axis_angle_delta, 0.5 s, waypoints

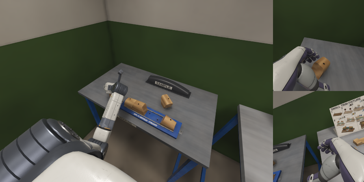R 469 -357 1129, 28 77 -57, 94 -34 0, 82, tips 15 -1 125, 21 95 126, 4 95 125, -12 96 122, -28 96 106. L 515 559 1003, 65 31 -69, 42 -91 0, 82, tips 15 2 125, 21 -95 126, 4 -95 125, -12 -96 122, -28 -97 106. Base. Camera 116 50 1534, 59 45 -68, 60 -80 0

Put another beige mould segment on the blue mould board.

right position: 0.0 0.0 0.0; thumb: 0.0 0.0 0.0; index: 0.0 0.0 0.0; middle: 0.0 -0.1 0.0; ring: 0.0 0.1 0.0; little: 0.0 0.1 0.0
left position: 0.2 4.9 -1.0; rotation: -0.02 0.02 1.00 31.7; gripper: 8.2; thumb: 0.0 0.0 0.0; index: 0.0 0.0 0.0; middle: 0.0 0.0 0.0; ring: 0.0 0.0 0.0; little: 0.0 0.1 0.0
base: 0.0 0.0 0.0
